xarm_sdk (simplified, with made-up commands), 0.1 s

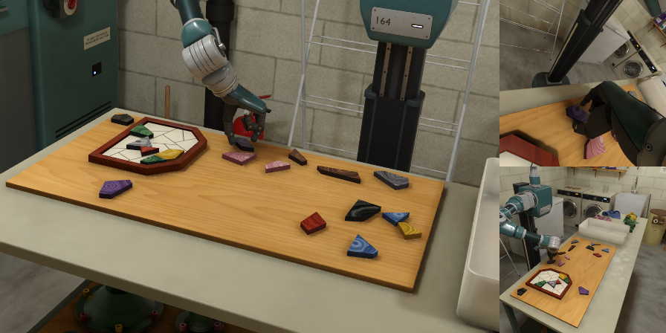R 334 -249 34, 0 0 -100, -71 70 0, 22, tips 15 21 125, 15 73 125, 6 44 74, -10 40 66, -22 39 60. Base. Camera 1687 278 656, -85 -32 -43, -38 92 7
arm.set_servo_cartesian([333.8, -249.3, 33.9, 179.9, 0.2, -134.4])
arm.set_gripper_position(194)
arm.move_thumb(14.7, 21.3, 124.6)
arm.move_index(15.3, 72.6, 125.2)
arm.move_middle(6.3, 43.7, 73.9)
arm.move_ring(-9.8, 39.9, 66.1)
arm.move_little(-21.6, 39.1, 59.7)
base.move(0.0, 0.0, 0.0)

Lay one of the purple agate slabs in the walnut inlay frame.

arm.set_servo_cartesian([334.2, -249.6, 28.4, 179.9, 0.2, -134.4])
arm.set_gripper_position(137)
arm.move_thumb(14.7, 27.2, 123.6)
arm.move_index(15.3, 68.6, 124.2)
arm.move_middle(6.3, 43.7, 71.9)
arm.move_ring(-9.8, 40.9, 64.1)
arm.move_little(-20.5, 39.1, 57.7)
base.move(-0.1, 0.0, 0.0)
